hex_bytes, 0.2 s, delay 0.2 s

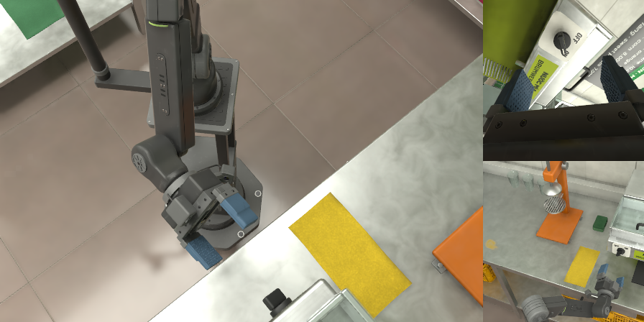R -21 753 161, 67 3 -74, 54 -71 46, 94. Camera 999, 0 93 36, 100 0 0

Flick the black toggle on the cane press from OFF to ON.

done
